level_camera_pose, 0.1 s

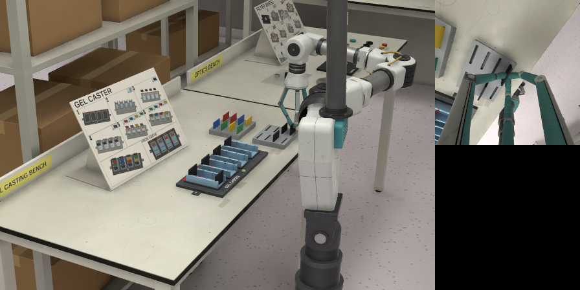R 291 1001 2426, 0 100 0, 89 0 -45, 0, tips 0 -8 198, 4 3 198, -3 4 199. Base. Camera 1953, 1 41 91, 100 -1 0
R573750856500600500589500455000t500500500i500500500m500500500 B500500500

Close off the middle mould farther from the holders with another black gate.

R571741854500600500589500455040t500525489i470481483m531480481
